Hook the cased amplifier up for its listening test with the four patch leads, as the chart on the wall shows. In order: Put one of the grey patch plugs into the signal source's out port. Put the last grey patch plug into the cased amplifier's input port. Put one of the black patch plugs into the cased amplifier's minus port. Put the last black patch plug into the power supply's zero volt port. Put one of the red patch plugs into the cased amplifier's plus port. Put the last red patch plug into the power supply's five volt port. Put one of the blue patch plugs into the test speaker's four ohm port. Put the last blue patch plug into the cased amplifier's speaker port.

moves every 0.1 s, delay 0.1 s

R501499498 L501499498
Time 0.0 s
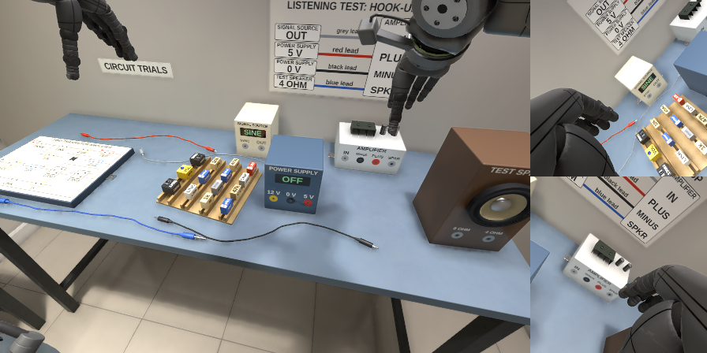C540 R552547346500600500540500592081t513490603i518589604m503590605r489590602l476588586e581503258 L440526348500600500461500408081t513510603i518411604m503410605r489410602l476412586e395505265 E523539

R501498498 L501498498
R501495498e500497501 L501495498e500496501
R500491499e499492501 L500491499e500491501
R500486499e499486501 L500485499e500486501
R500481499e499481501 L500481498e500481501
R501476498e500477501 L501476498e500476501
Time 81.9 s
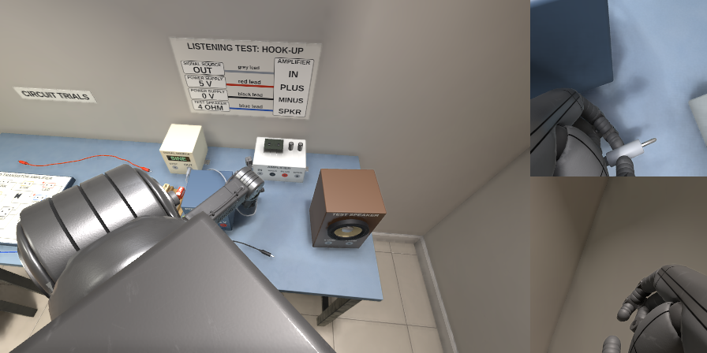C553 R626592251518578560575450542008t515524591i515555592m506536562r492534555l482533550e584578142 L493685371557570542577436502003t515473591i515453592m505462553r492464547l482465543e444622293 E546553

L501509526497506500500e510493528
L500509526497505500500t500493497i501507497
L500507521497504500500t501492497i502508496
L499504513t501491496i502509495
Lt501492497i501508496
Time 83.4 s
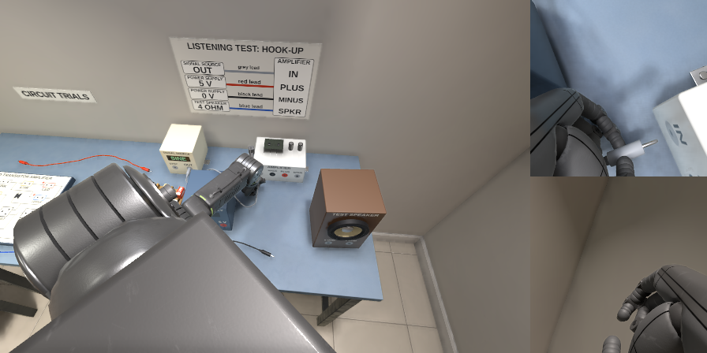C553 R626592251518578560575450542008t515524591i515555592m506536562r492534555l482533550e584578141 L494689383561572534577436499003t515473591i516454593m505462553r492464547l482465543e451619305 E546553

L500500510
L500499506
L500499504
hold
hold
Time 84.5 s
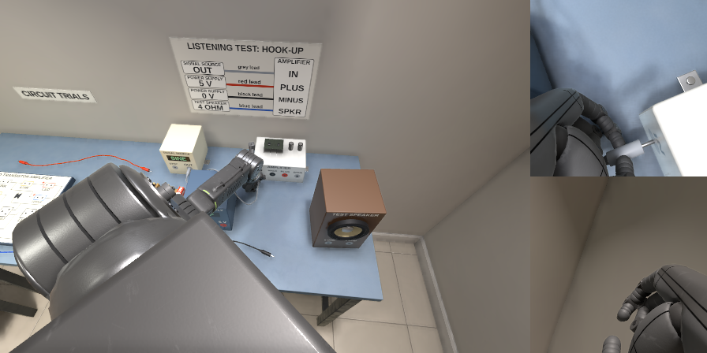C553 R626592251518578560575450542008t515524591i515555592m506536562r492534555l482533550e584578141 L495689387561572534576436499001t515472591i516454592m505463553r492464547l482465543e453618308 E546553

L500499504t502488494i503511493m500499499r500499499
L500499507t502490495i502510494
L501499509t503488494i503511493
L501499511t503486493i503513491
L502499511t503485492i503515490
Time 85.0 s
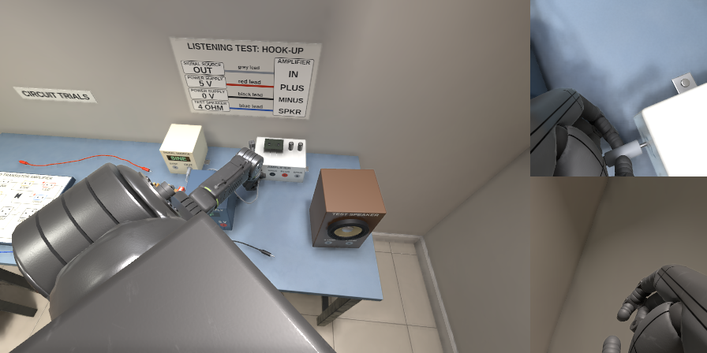C553 R626592251518578560575450542008t515524591i515555592m506536562r492534555l482533550e585578142 L495689389561572534576436499001t514472590i515454592m505462553r492463547l482465543e455617311 E546553

L501499511t504483491i504516489
L502498511t504482490i504518487
L501499510
L501498508
Li504518488
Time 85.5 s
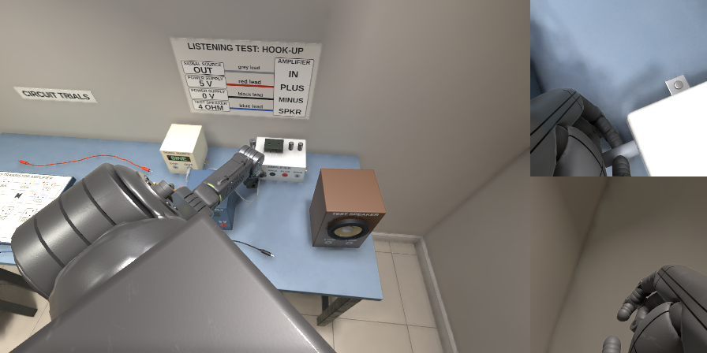C553 R626592252518578560575450542008t515524591i515555592m506536562r492534555l482533550e585578142 L495689391561572534577436500001t512471590i516454592m505462553r492463547l482465543e457616313 E546553

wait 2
L501498503t505487493i503514491
L500498499t502495498i501505497
L500498498t500501500i500501500
Lt500502500i500499500
Lt500502500
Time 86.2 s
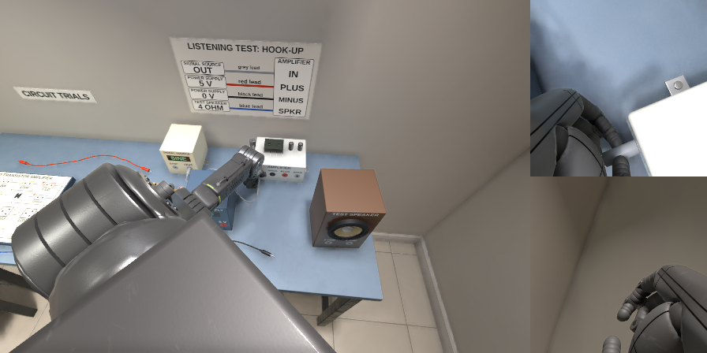C553 R626592251518578560575450542008t515524591i515555592m506536562r492534555l482533550e585578141 L495688390561572534576436499003t512472590i515452593m505462553r492463547l482465543e456616311 E546553

Lt500502500i500499499
L500499499t500505501i500495499m500501501r500501501l500501501
L500499499t501503500i499494499m500501505r500500503
L498494498i499495499m500502506r500501504l500502504
L496488496t502499500i500498500m500501506r500503504l500501503
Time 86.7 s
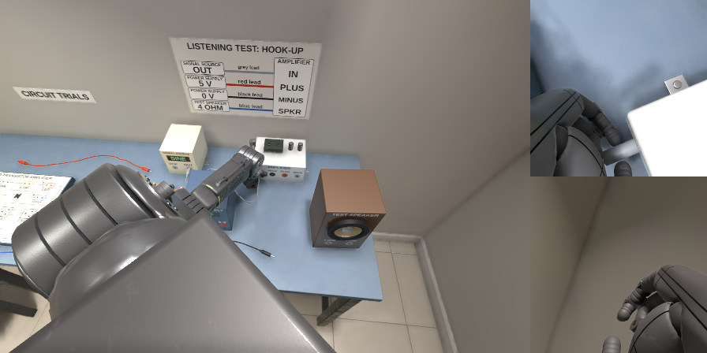C553 R626592251518578560575450542008t515524591i515555592m506536562r492534555l482533550e584578141 L495688390561572534576435499009t513476590i515447592m505463554r492464548l482465543e456616311 E546553

L492479493m500500505r500502505l501501505
L491473491i500501500
L491473491e478498493
L493478493m500500501r500500502l500500501
L495487496l500500501
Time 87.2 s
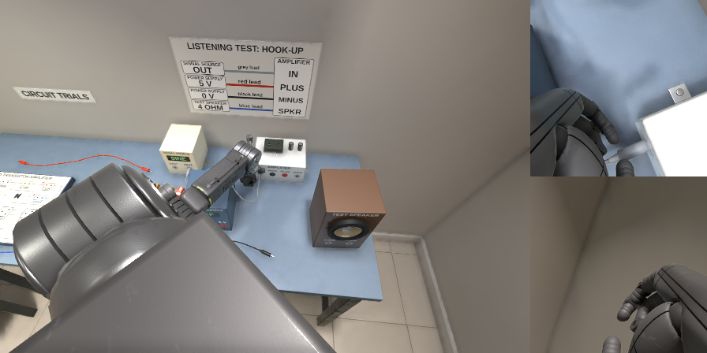C553 R626592251518578560575450542008t515524591i515555592m506536562r492534555l482533550e584578141 L493680388561572534577436499009t514475590i515445592m505463561r492466554l482467549e449617308 E546553

hold
L499497499
hold
L499499499
hold
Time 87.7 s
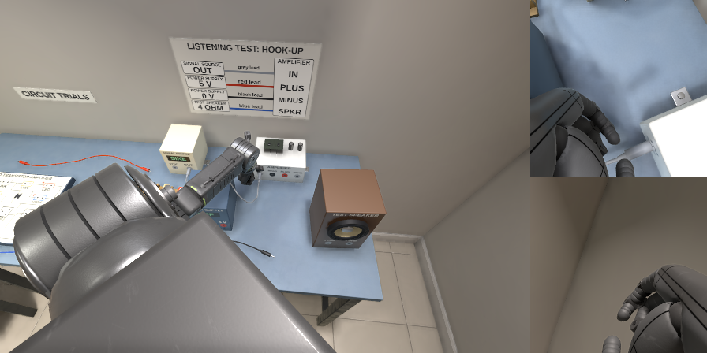C553 R626592251518578560575450542008t515524591i515555592m506536562r492534555l482533550e584579141 L492677387561572534576436499008t514475590i514445592m505464562r492466556l482467550e446616307 E546553

hold
R495502503499500501500t500497500i500503500 L500495500
R490505508499499502500 L500489501
R481509515497498503500 L501480501
R473513521496497504500 L502472502
R465518528495497506500 L504462502e491493508
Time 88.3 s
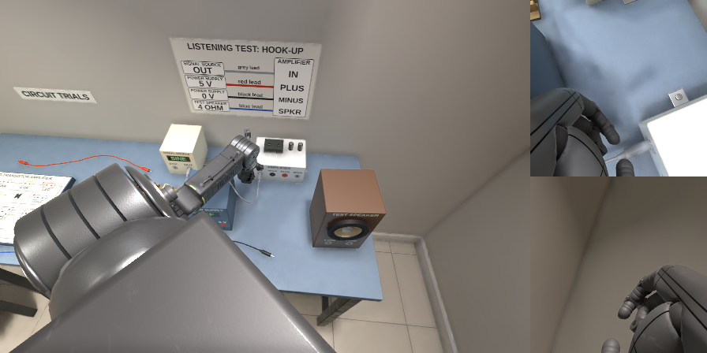C553 R622594255515579559576453544013t515522591i514558592m506536562r492534555l482533550e587580145 L492673387561572534577436499008t514475590i514445592m505464562r492466556l482467550e445616308 E546553

R458521535494496507500 L505454503e485486516
R453524540493495508500 L506450503502502500500e473474525
R450525542492494508500 L507450501503505501500e467463531
R448525543492494509500 L508453497506509503500e466458530
R447525543492494509500 L509457493509513504500e471463523
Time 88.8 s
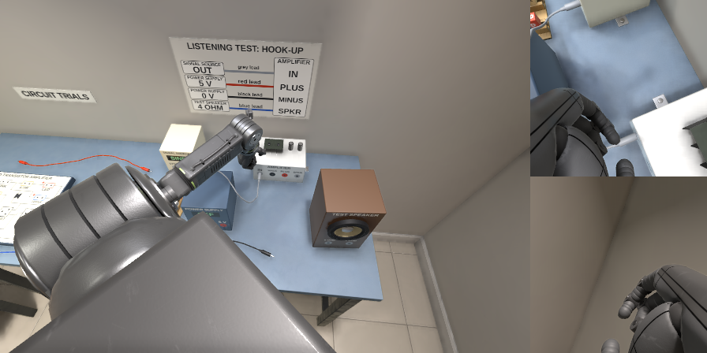C553 R604604270503586552578465552013t515522591i514558592m506536562r492534555l482533550e590598164 L495653388561571534577437495008t514475590i514445592m505464562r492466556l482467550e435605317 E546553

R447525543492494509500 L511462488512518505500e476472514
R448526542492494509500 L513466486515522506500
R449526542492494509500 L515468484517525508500
R450526542492495509500e485520558 L515469483519526508500
R450525542493495509500e503501555 L515470483519527508500
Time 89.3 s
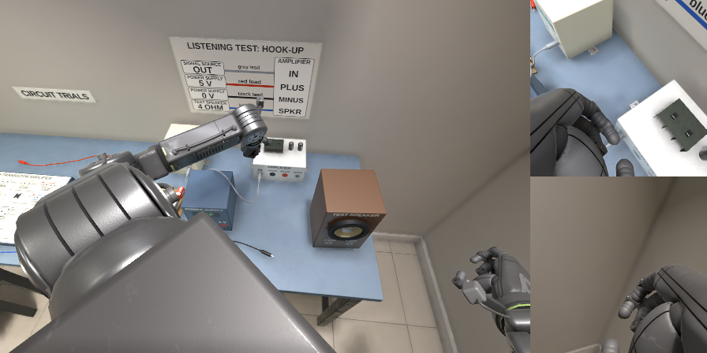C553 R582615288488591541576482562013t515522591i514558592m506536562r492534555l482533550e584612190 L500638383563571531577448462008t514475590i514445592m505464562r492466556l482467550e426595321 E546553

R452525540493495508500e515487553 L515471483520527508500
R458523535493495507500e516483548 L516470483520527508500
R465519529494496506500e507489541 L516471482520527508500
R474514521496497505500e499495530 L516470482519527508500
R481509514498498504500 L515470482519527508500
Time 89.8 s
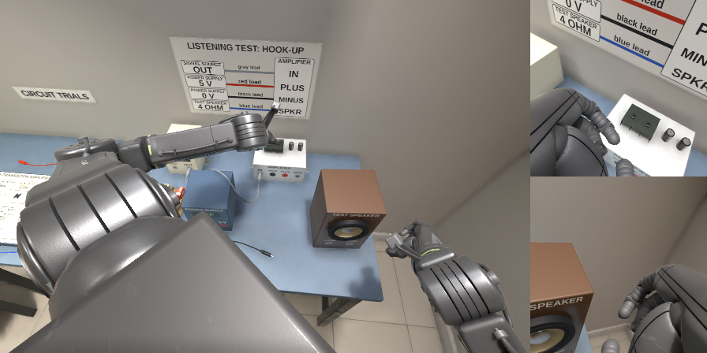C553 R565625302477592531574496568013t515522591i514558592m506536562r492534555l482533550e588609206 L506627377566570527561471426008t514475590i514445592m505464562r492466556l482467550e421588322 E546553

R489505507499499503500 L515470482519526509500
L515470482520526509500
L516470483520526508500e493467510
L516470483520527508500
L515470483519527508500
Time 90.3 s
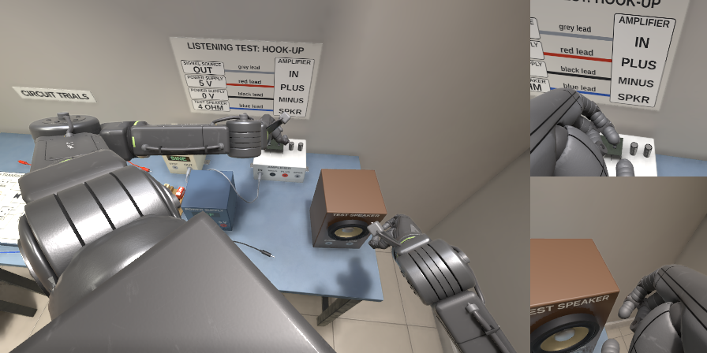C553 R560627307473592528573500569013t515522591i514558592m506536562r492534555l482533550e586609212 L512615370566572522530502405008t514475590i514445592m505464562r492466556l482467550e417577325 E546553

L515470483519527508500e496463508
L516470482519527508500e497473504
L516470482519526508500e494485499
L516470482519526508500e494494496
L514471483519525508500e494497495
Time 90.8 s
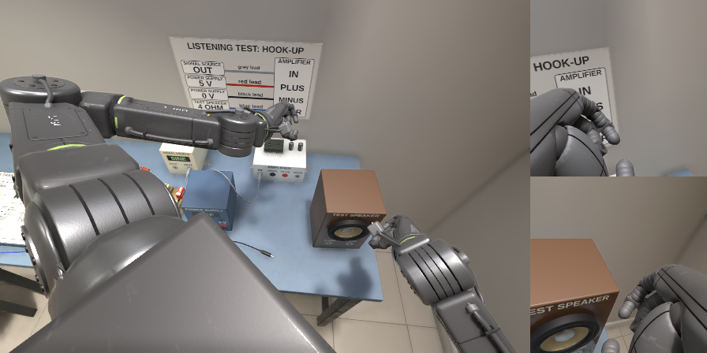C553 R560628307473592528573500569013t515522591i514558592m506536562r492534555l482533550e586609212 L519603363564575517490530405008t514475590i514445592m505464562r492466556l482467550e415563328 E546553

R500499499 L513474485517522507500
L510478487515519505500
L508483490511514504500
L506488492507510503500
L503493495504506501500
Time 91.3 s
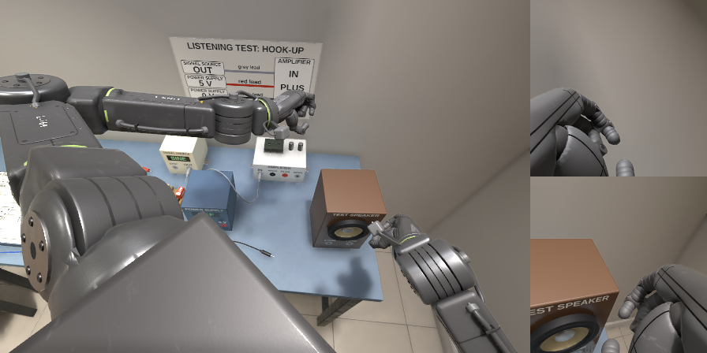C553 R560627307473592528573500569013t515522591i514558592m506536562r492534555l482533550e586609212 L524593358561577515459548423008t514475590i514445592m505464562r492466556l482467550e413561327 E546553

hold
hold
hold
L500499498
hold
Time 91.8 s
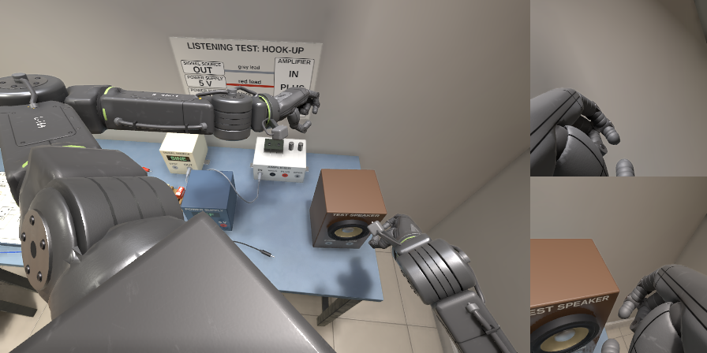C553 R560627307473592528573500569013t515522591i514558592m506536562r492534555l482533550e586609212 L525591357561577515454550427008t514475590i514445592m505464562r492466556l482467550e413562326 E546553

hold
hold
hold
R500499497 L500498497
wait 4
B498502503
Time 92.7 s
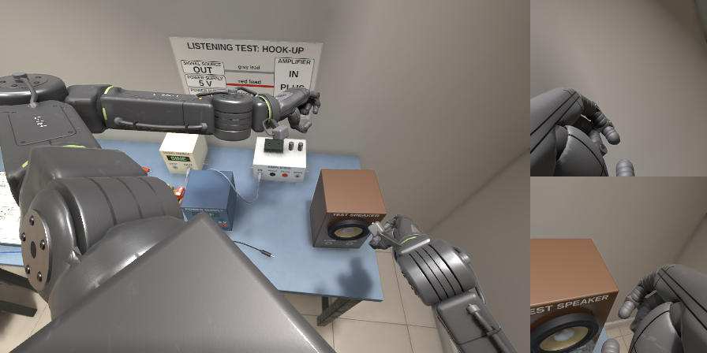C553 R560627306473592528573500569013t515522591i514558592m506536562r492534555l482533550e586609211 L525591357561577515454550427008t514475590i514445592m505464562r492466556l482467550e413561327 E546553

B491509512
B481519525
R495498499 L493499499500500500500 B472529538
L489499500 B464536548
B458540555
